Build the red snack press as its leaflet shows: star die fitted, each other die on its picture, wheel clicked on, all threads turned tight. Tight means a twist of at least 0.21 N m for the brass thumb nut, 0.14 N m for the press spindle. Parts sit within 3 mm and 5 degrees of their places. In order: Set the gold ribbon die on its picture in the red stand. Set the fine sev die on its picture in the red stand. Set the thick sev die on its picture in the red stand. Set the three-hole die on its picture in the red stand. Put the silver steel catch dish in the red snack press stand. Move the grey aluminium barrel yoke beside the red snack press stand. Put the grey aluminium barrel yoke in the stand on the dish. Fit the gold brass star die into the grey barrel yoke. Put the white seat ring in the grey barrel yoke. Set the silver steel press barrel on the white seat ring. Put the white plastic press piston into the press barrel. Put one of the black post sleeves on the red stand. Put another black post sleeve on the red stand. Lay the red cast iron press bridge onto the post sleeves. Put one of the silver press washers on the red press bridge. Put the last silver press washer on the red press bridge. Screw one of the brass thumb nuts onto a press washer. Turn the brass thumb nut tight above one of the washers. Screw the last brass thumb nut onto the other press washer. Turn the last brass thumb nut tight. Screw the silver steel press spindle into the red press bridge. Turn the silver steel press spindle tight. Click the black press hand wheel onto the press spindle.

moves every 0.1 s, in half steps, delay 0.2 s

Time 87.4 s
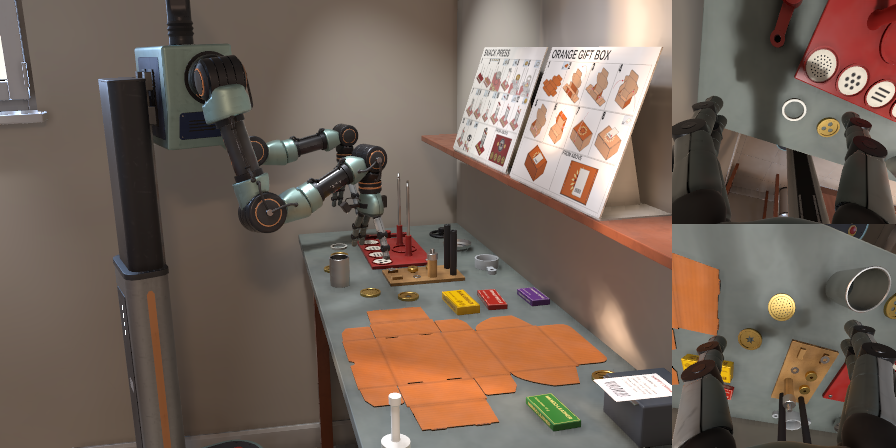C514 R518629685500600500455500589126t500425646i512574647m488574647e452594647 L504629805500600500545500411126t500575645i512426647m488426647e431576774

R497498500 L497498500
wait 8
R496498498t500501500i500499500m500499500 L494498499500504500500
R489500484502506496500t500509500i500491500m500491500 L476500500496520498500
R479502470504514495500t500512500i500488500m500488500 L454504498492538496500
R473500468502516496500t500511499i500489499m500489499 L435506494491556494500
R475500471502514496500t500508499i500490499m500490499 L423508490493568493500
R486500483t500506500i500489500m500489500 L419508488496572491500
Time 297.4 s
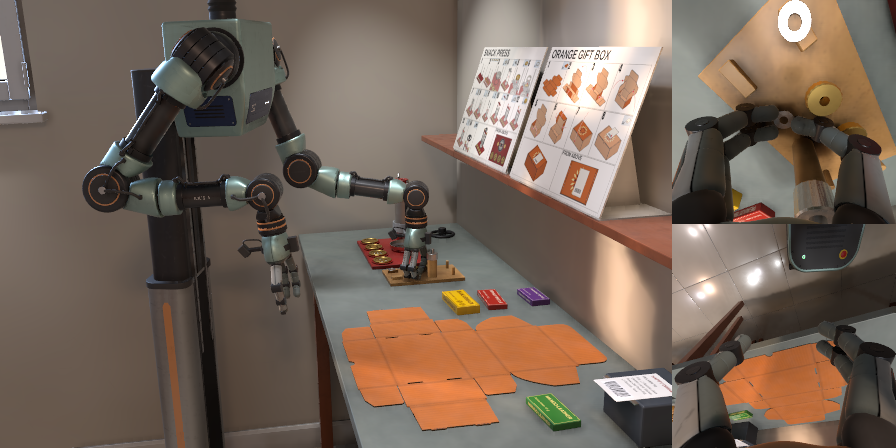C514 R468630595514599498513500599074t500454645i512545647m488545647e381567601 L550659707500600500554500584011t500516630i512487631m488487631e474581717

L497476502
L493458507499500498500
L490438517498502497500
L490420534498506497500
L491412550497510495500
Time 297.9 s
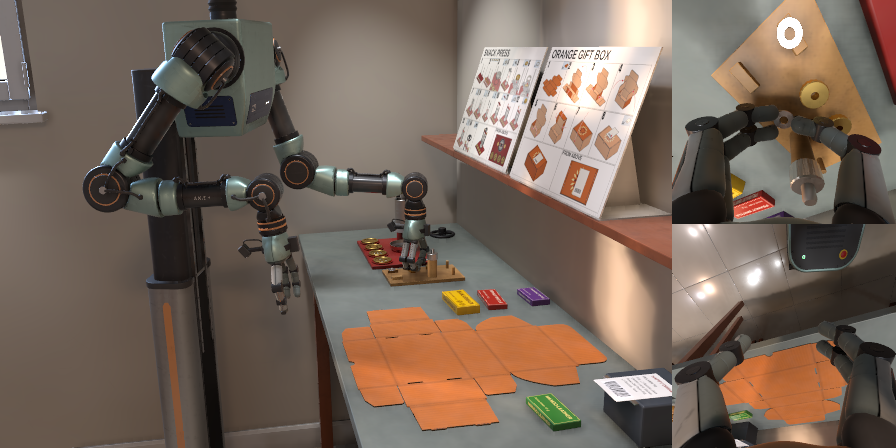C514 R469630595514599498513500599074t500454645i512545647m488545647e381567601 L549649709501600499555500584011t500516630i512487631m488487631e470582719

L495412559495514493500
L499410564498516494500
L501414565498516497500
L505412567499518498500
L505414567502518499500
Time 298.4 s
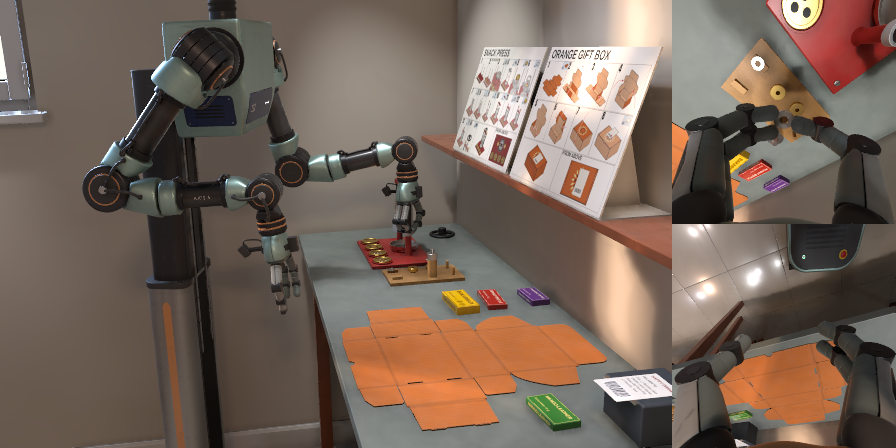C514 R468629596514599498513500599074t500454645i512545647m488545647e381567601 L548625724506600496565499576011t500516630i512487631m488487631e467581738

L505414567503518500500
L501418572502516503500
L501430575503514505500
L500448570503512505500
L499466564505508507500
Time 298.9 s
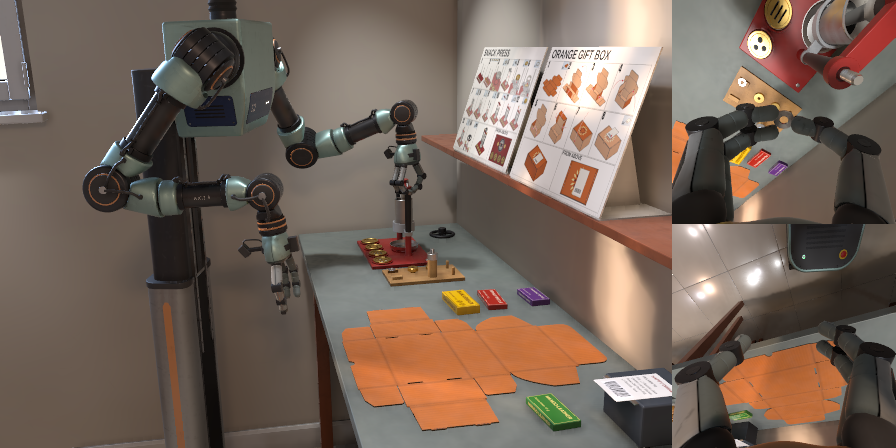C514 R468629596514599498513500599074t500454645i512545647m488545647e381567601 L550604744505600498576498565011t500516630i512487631m488487631e473570762

L495482549502504506500
L497490534501504504500
L497496519502502503500
L499498508
hold
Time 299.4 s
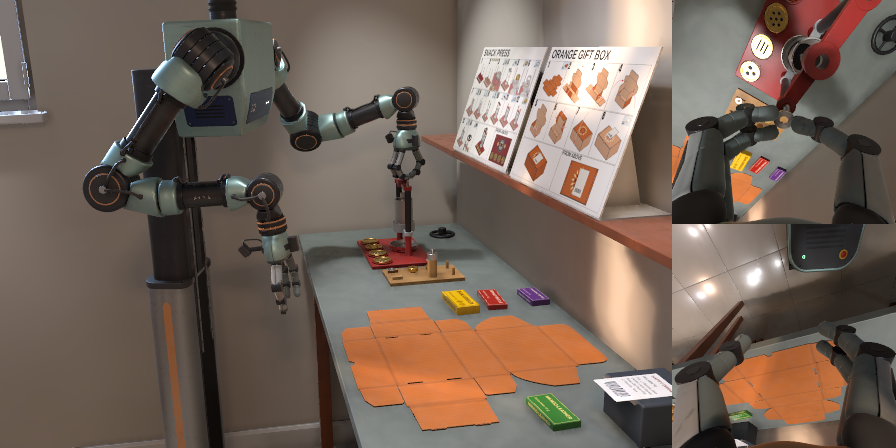C514 R468629596514599498513500599074t500454645i512545647m488545647e381567601 L549599756500600499580500561011t500516630i512487631m488487631e474562771

L497496500
hold
L497498500
hold
hold
hold
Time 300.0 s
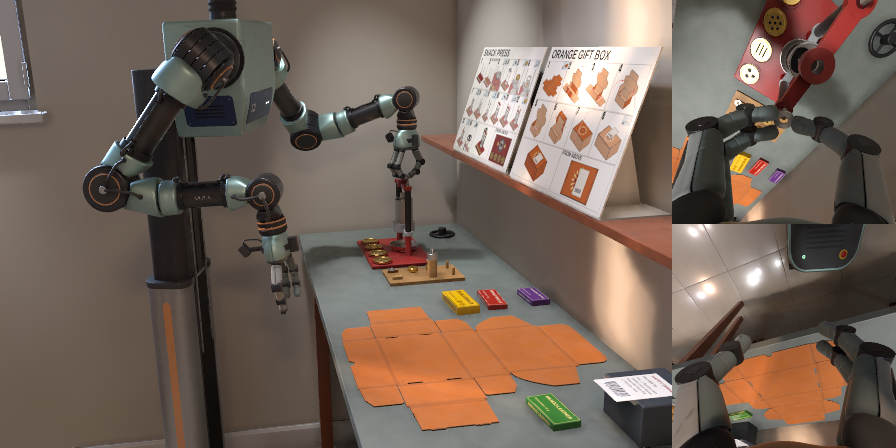C514 R468629596514599498513500599074t500454645i512545647m488545647e381567601 L549599757500600500580500561011t500516630i512487631m488487631e475562772

hold
L498498497
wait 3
L498498497
L499502496
L499504496
L498504497
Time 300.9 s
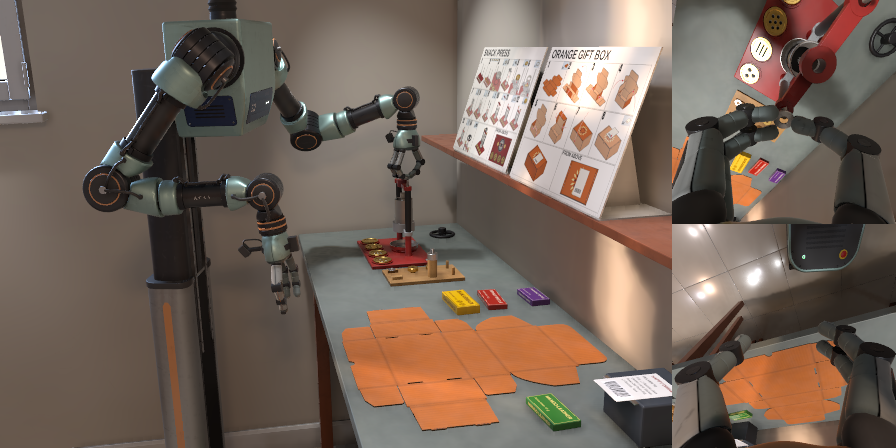C514 R468629596514599498513500599074t500454645i512545647m488545647e381567601 L549599756500600500580500561011t500516630i512487631m488487631e475562771

L497502500
L497502500
L497502500
L497502500
L497506500
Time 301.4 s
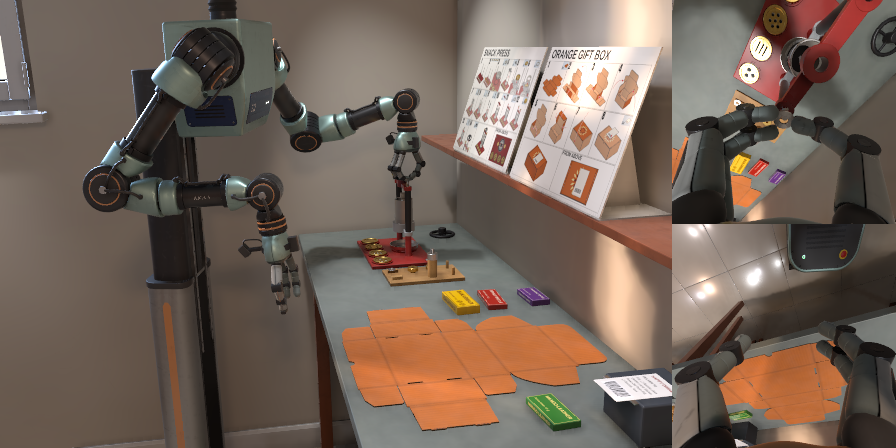C514 R468629596514599498513500599074t500454645i512545647m488545647e381567601 L550600756500600500580500561011t500516630i512487631m488487631e474563770

L499496498
L499492498
hold
hold
hold
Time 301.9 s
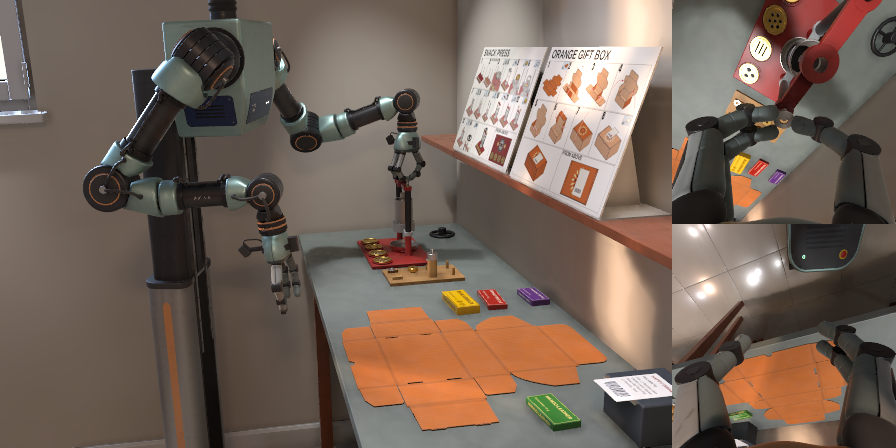C514 R468629596514599498513500599074t500454645i512545647m488545647e381567601 L550600756500600500580500561011t500516630i512487631m488487631e475563770

hold
L497492500
L497486500
L499488498
L498494497
hold
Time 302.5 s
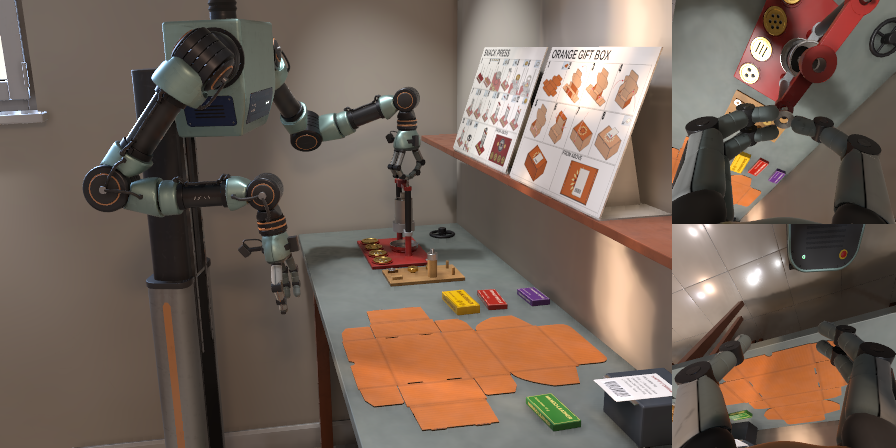C514 R468629596514599498513500599074t500454645i512545647m488545647e381567601 L550599756500600500579500561011t500516630i512487631m488487631e475562771

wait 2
L497500500
L497504500
L497504500
L499504498
L499504498
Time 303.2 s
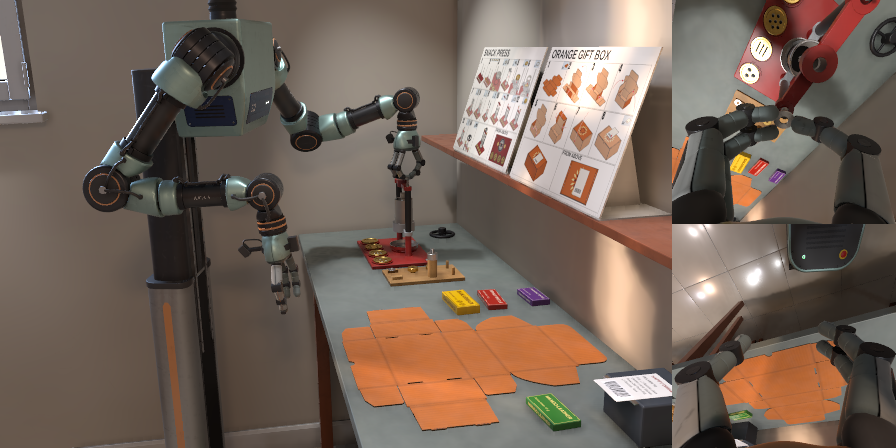C514 R468629596514599498513500599074t500454645i512545647m488545647e381567601 L549599756500600500580500561011t500516630i512487631m488487631e475562771

hold
L497502500
L497504500
L499498498
L499494498
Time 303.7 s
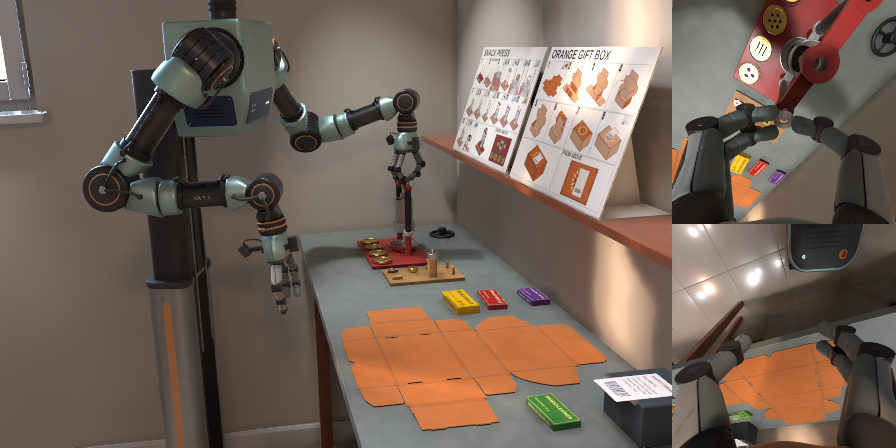C514 R468629596514599498513500599074t500454645i512545647m488545647e381567601 L550601756500600500580500561011t500516630i512487631m488487631e474563770

hold
hold
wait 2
L496490498
L496484498
hold
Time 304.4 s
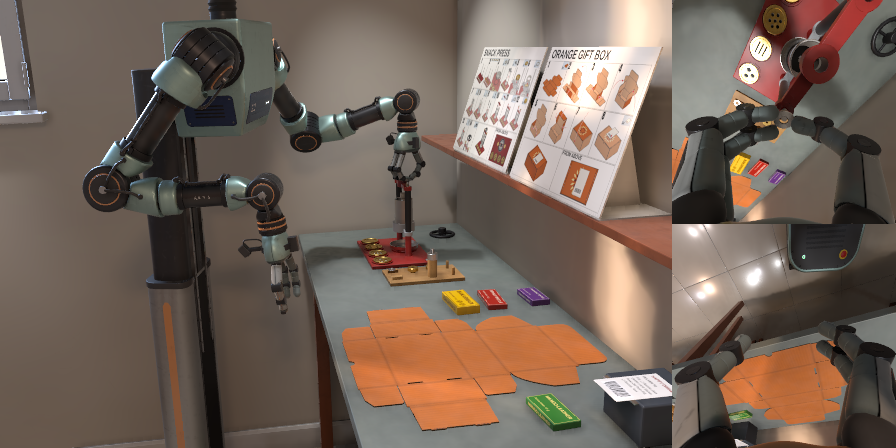C514 R468629596514599498513500599074t500454645i512545647m488545647e381567601 L550600756500600500580500561011t500516630i512487631m488487631e475563770

L499494498
hold
hold
hold
L499502498
L499504498
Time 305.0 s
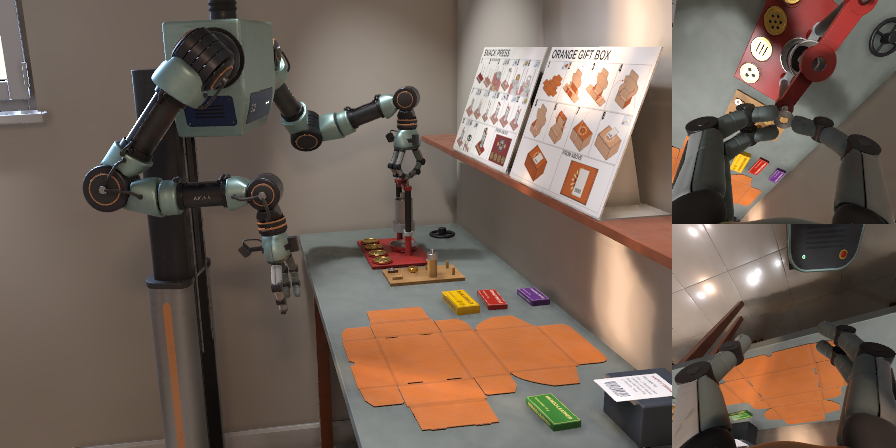C514 R468629596514599498513500599074t500454645i512545647m488545647e381567601 L550598756500600500580500561011t500516630i512487631m488487631e475562771

L499504498
L499504498
L497504500
L497502500
L497502500
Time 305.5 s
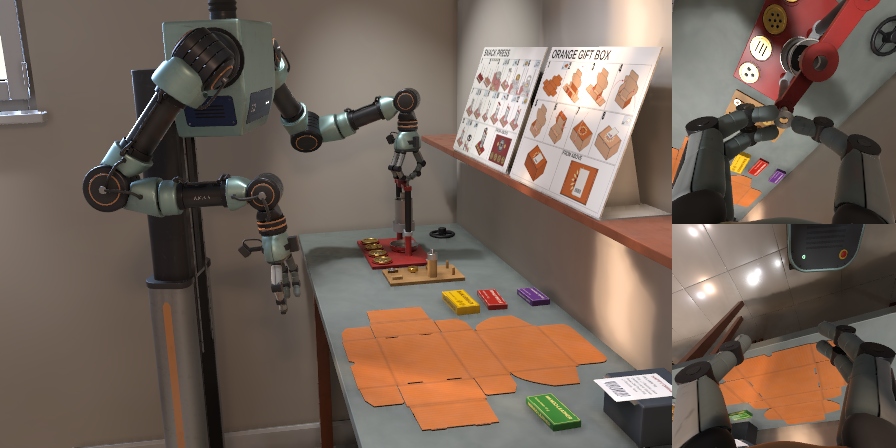C514 R468629596514599498513500599074t500454645i512545647m488545647e381567601 L550600756500600500580500561011t500516630i512487631m488487631e475563770

L497504500
L497498500
hold
hold
hold
